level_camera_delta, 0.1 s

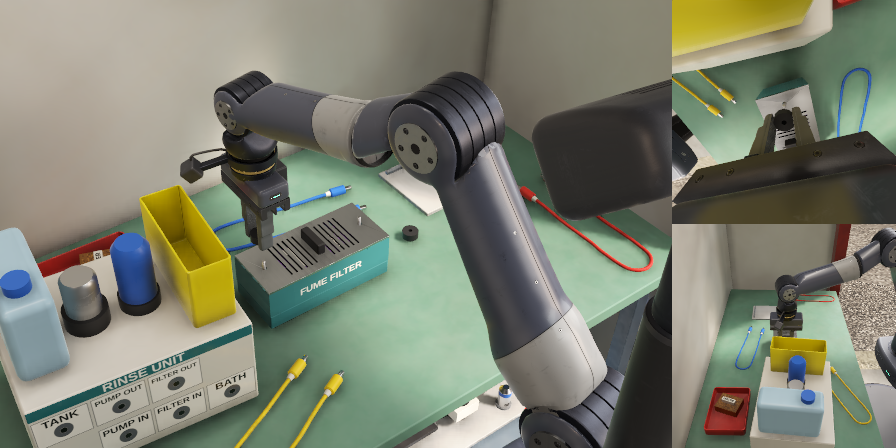R -114 887 1007, 1 100 0, -57 1 82, 26. Base. Camera 1037, 0 65 76, 100 0 0

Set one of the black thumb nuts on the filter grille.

R501502501500500500474
